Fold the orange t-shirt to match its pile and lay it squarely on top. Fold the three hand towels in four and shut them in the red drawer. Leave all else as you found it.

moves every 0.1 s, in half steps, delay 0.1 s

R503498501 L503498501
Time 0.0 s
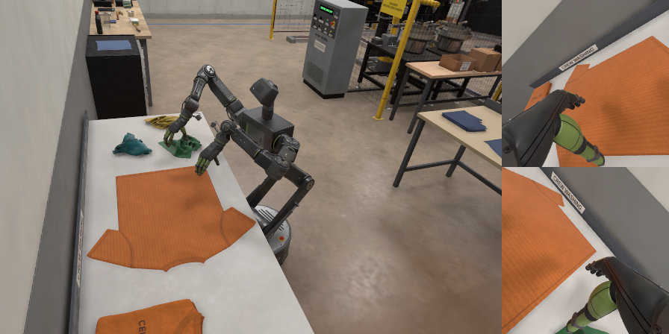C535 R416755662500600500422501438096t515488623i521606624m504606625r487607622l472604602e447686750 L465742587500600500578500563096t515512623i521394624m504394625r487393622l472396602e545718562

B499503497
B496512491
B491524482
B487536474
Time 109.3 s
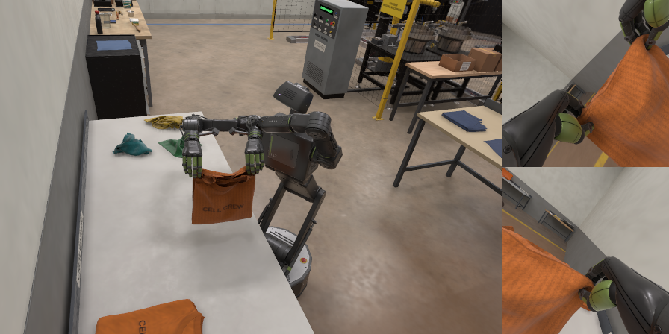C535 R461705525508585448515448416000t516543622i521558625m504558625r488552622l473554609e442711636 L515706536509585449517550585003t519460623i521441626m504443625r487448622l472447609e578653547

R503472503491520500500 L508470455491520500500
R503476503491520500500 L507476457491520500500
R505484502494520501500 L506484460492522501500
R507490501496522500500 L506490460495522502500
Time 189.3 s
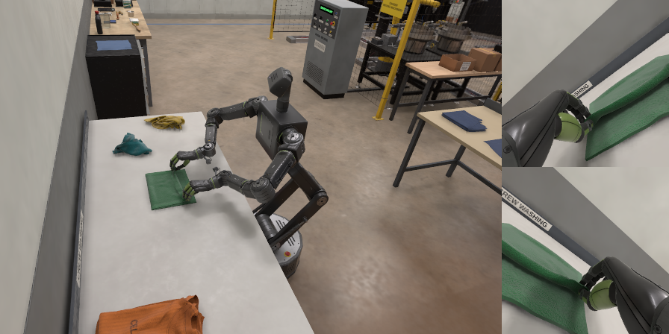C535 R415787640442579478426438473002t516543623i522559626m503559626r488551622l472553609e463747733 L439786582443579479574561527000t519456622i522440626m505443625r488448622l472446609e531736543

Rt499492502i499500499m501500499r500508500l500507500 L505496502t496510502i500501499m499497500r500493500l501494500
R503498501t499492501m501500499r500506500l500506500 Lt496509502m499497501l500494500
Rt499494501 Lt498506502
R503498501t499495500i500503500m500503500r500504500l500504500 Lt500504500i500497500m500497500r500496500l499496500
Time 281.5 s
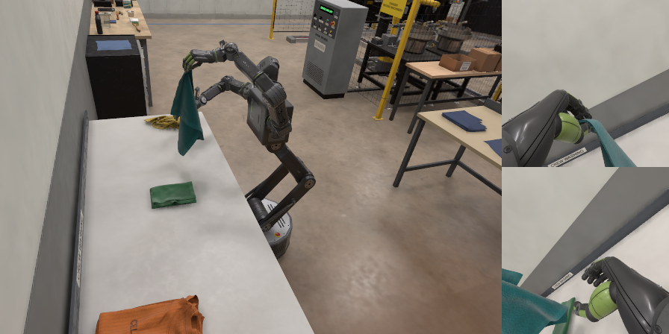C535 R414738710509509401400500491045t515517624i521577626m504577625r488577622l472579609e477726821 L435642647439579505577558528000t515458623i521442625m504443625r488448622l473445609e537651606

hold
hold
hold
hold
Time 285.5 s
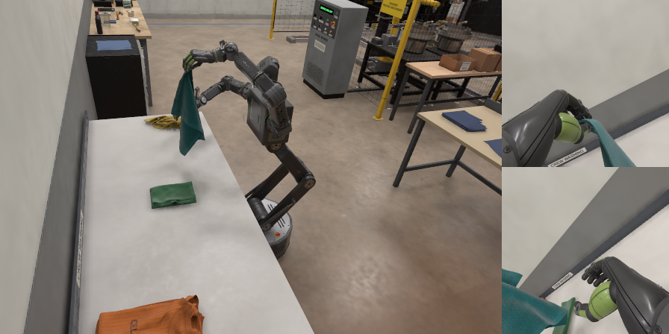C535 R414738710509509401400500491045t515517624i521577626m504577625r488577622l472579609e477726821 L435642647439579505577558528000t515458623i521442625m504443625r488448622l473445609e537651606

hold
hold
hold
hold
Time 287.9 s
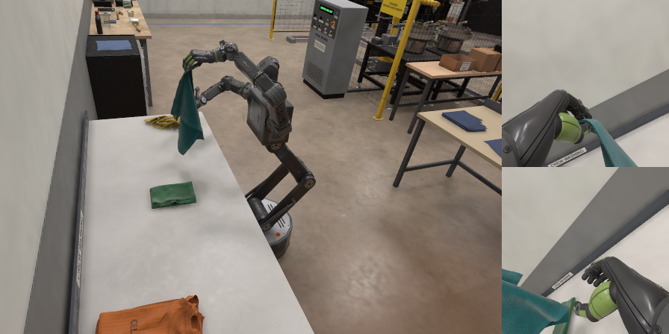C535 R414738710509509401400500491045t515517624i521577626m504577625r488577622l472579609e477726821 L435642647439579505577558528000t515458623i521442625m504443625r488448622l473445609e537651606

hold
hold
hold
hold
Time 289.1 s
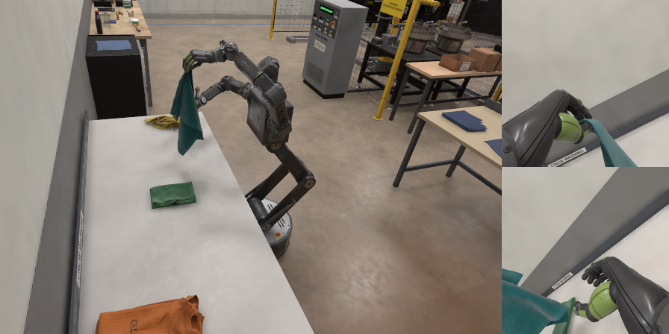C535 R414738710509509401400500491045t515517624i521577626m504577625r488577622l472579609e477726821 L435642647439579505577558528000t515458623i521442625m504443625r488448622l473445609e537651606

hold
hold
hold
R504498498 L503498497500498500500
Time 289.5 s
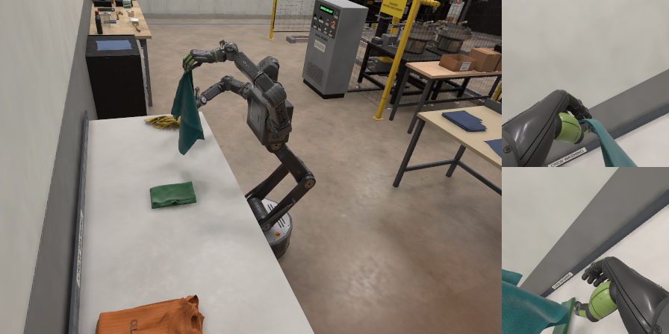C535 R414738710509509401400500491045t515517624i521577626m504577625r488577622l472579609e477726821 L435642647439579505577558528000t515458623i521442625m504443625r488448622l473445609e537651606

R507498495500502500500 L503498497502494499500
R508498492 L503500497502492499500
R509498492498504501500 L502500495500492500500
R511502491498504501500 L501502493500488500500
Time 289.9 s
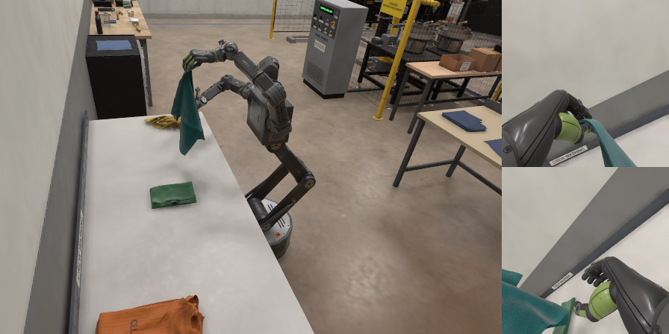C535 R415738709508509401400500492045t515517624i521577626m504577625r488577622l472579609e477725821 L435642647439579504576557531000t515458623i521442625m504443625r488448622l473445609e536651607

R512502488500504500500 L501502493500486500500
R511502486500506500500 L502502495500484500500e490496511
R513500485500506500500 L501502493502482499500t502483493
R515502485500506500500 L499504492502480499500
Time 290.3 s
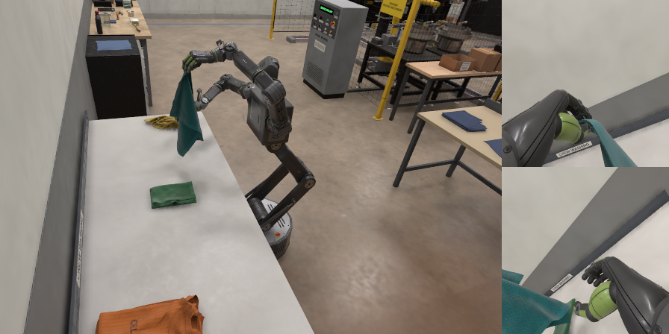C535 R417739707504508400400500496045t515517624i521577626m504577625r488577622l472579609e475723820 L434643646439579498573557538000t515458623i521442625m504443625r488448622l473445609e535650609

R516504482498506501500 L500504489502478499500
R518504481498508501500 L500504489502478499500l500501500
R520504480500508500500 L500506489500476500500
R520504480500508500500 L500506489500474500500
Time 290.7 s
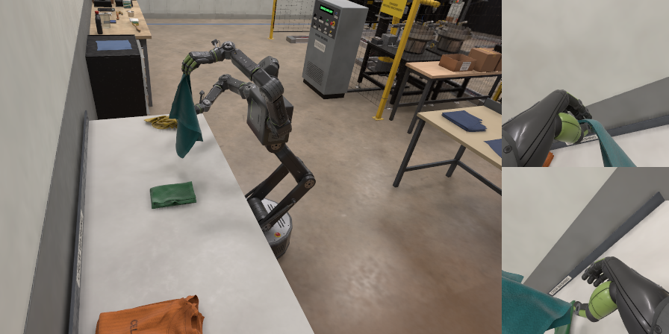C535 R419740704499507400400500501045t515517624i521577626m504577625r488577622l472579609e473724819 L433645644441580490567555550000t515457623i521442625m504442625r488448622l473445609e533648614

R519504479498508501500 L498504490502474499500
R521506478498508501500 L497506488502472499500
R521504478498510501500 L497508488502472499500i499512496
R521504478500510500500 L497506488502472499500
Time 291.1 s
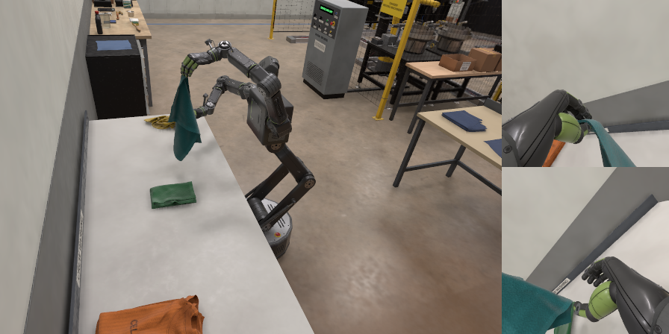C535 R423741700493506400400500507045t515517624i521577626m504577625r488577622l472579609e470726816 L432647641445581479556555563000t515457623i521442625m504442625r488448622l473446609e530645621

R520506476500508500500 L499506487502472499500m501507497
R520504476498508501500 L499506487502472499500i499513495e470502531
R521504478498510501500 L497506488502472499500t503482492r500501500e462508528
R521506478500510500500 L495508489501474497500e465508529
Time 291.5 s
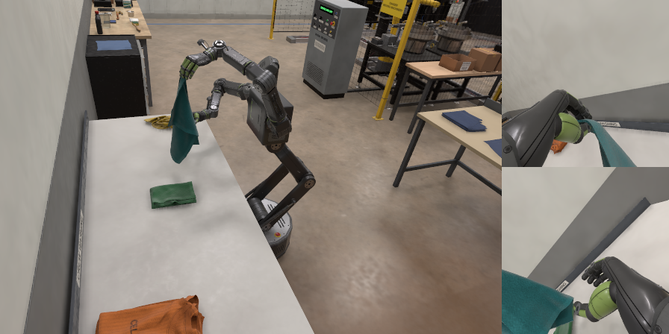C535 R426742696487506401401500513045t515517624i521577626m504577625r488577622l472579609e466729812 L432648639450581470544553572000t514458623i521442625m504442625r488448622l473446609e525645627

R519506479500508500500 L495506489500474500500
R519504479498508501500e476516471 L497506488500474500500
R520504480498508501500 L500506489502474499500
R520502480498508501500 L498506490502476499500
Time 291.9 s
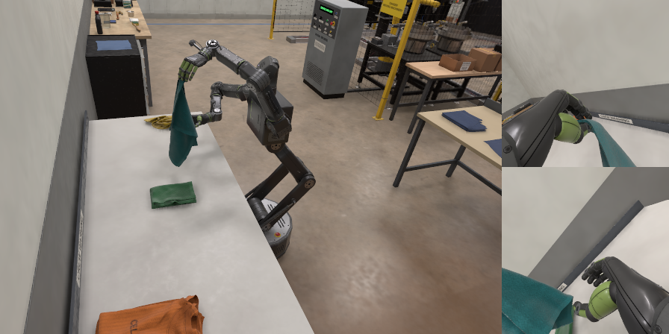C535 R430744692480505402402500520045t515517624i521577626m504577625r488577622l472579609e461734806 L430650636457582462529552580000t514458623i521442625m504442625r488448622l473446609e518646634

R516504482500506500500 L498504490502478499500
R516504482500506500500 L498504490500480500500
R515502485500506500500 L498502490500482500500
R514502487500506500500 L499502492500484500500
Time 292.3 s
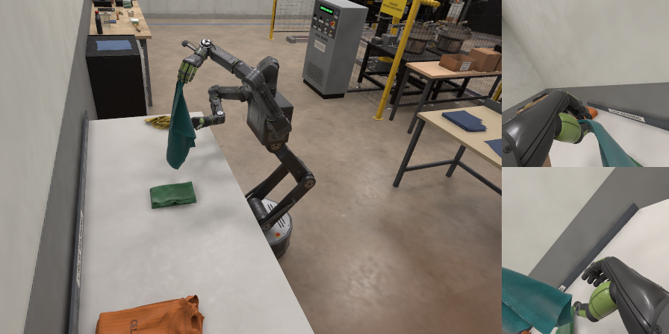C535 R433745688474504404403500526045t515517624i521577626m504577625r488577622l472579609e458738799 L429652634466583456513551585000t514457623i522442625m504442625r488448622l473446609e513648640

R512502488498504501500 L501502493500486500500e474516516
R510502489498504501500 L502502495500488500500
R509500490 L502502495502490499500
R508498492500502500500 L500500496502492499500e482512508
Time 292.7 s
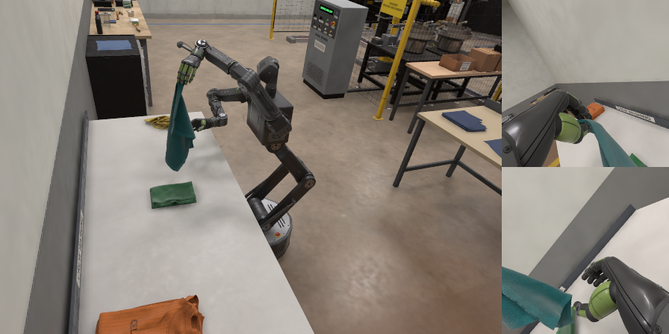C535 R435746685470503405405501530045t515517624i521577626m504577625r488577622l472579609e456742795 L429653633472583452504551586000t514457623i522442625m504442625r488448622l473446609e508651644

R507498495 L501500497500494500500e481512502
R505500496 L503498497e487510501
L503498497500498500500e494506501
Le496502502
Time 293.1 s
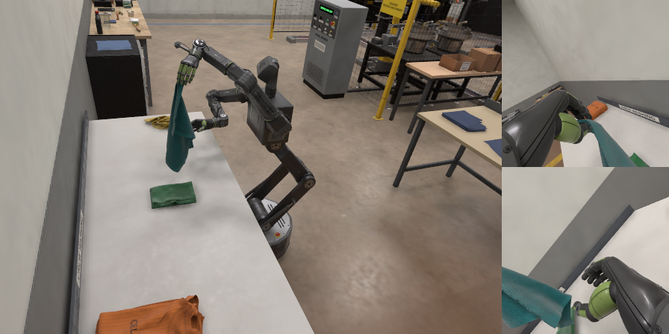C535 R436746684469503405405501531045t515517624i521577626m504577625r488577622l472579609e455743793 L428653632474584452501550586000t514457623i522442625m504442625r488448622l473446609e505654644

hold
hold
hold
hold
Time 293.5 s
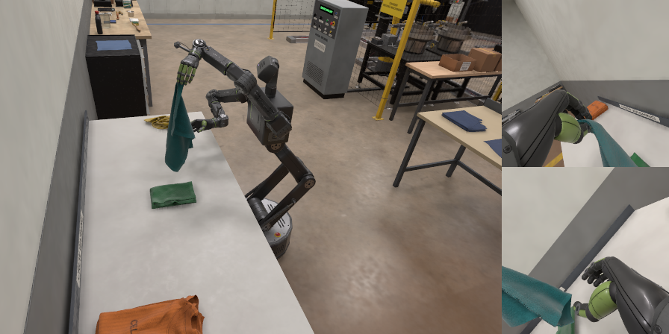C535 R436747684469503405405501531045t515517624i521577626m504577625r488577622l472579609e455743793 L428653632475584452500550587000t514457623i522442625m504442625r488448622l473446609e505654644

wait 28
R505498496500502500500
R512498488500504500500
R520500476501508502500t500499500m500501500r500501500
R527500462499512503500
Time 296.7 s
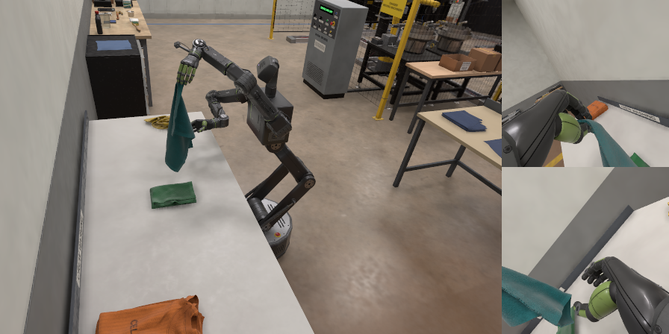C535 R437746683468503405405501532045t515517624i521577626m504577625r488577622l472579609e455744791 L428653632474584452500550586000t514457623i522442625m504442625r488448622l473446609e505654644

R531502451498514501500i500501500r500501500l500501500
R530500450498516501500t500499500r500501500e488544403
R527500451498516501500t500499500i500502500m500501500r500501500l500502500
R521500454498516501500i500501500e509546415
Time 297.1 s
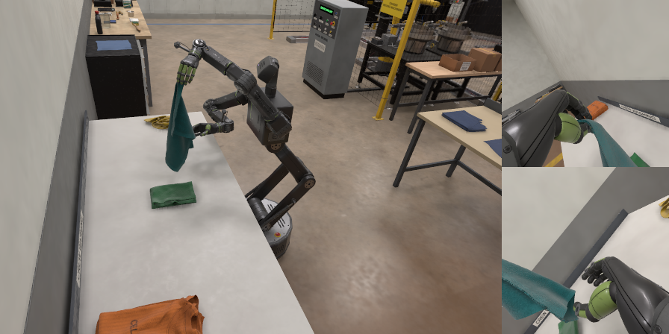C535 R442747675459502409409500541047t515516624i521578626m504578625r487578622l472580609e452753773 L428653632475584452500550587000t514457623i522442625m504442625r488448622l473446609e505654644

R518500457498516501500t500499500i500501500r500501500e523554424
R514500461498516501500t500499500r500501500e531552432
R508500464498514501500e533544442
R499498468499510503500e531536456
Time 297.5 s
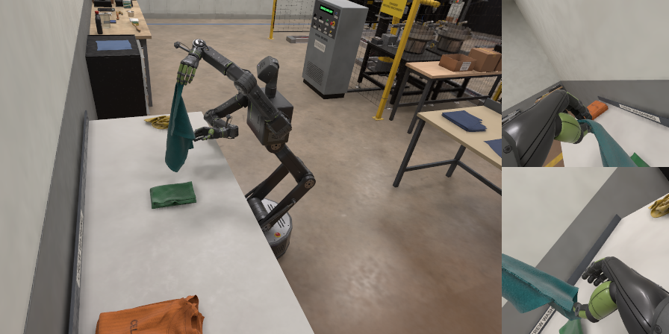C535 R445747666450501414414500550048t515515624i521579626m504579625r487579622l472581609e457764756 L428653632475584452500550587000t514457623i522442625m504442625r488448622l473446609e505654645

R490498467499506503500e528530468
R482498464e524522474
R475498463e518516477
R469500465e508506479
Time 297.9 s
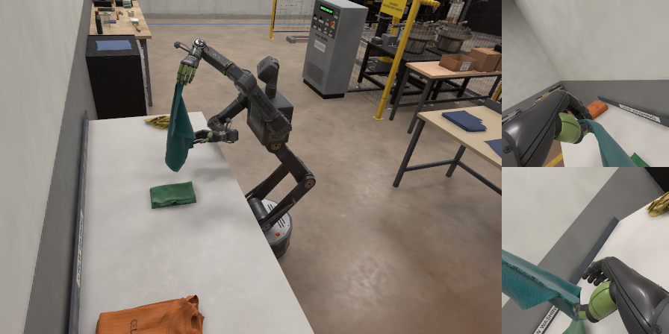C535 R443747658444500417417500556049t515515624i521579626m504579625r487579622l472581609e463771748 L428653632474584452500550587000t514457623i522442625m504442625r488448622l473446609e504654645

R469500465e498496477
R470496467e492488477
R471496469 L504498500
R474498476
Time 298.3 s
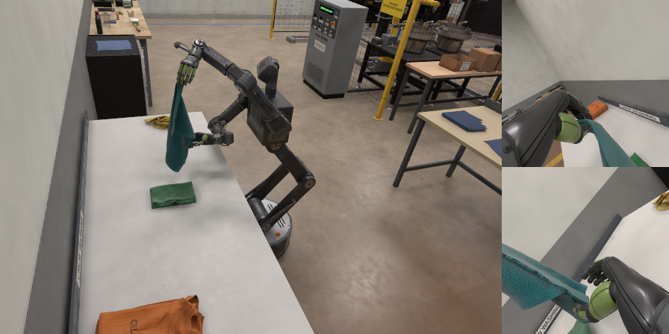C535 R436747650444499417417500556049t515515624i521579626m504579625r487579622l472581609e463770743 L428653632475584452500550587000t514457623i522442625m504442625r488448622l473446609e504654645

R482498484
R492498492499500498500
hold
hold
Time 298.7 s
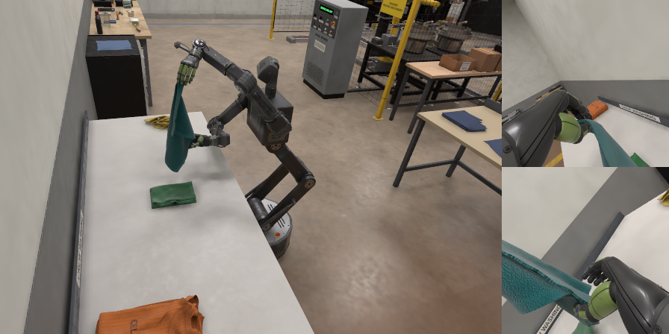C535 R432747646444500417417500556049t515515624i521579626m504579625r487579622l472581609e463769741 L428653632474584452500550587000t514457623i522442625m504442625r488448622l473446609e505654645

hold
R503498501
hold
hold
R503498501
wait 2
Rt500503500i500498500m500499500r500494500l501494500
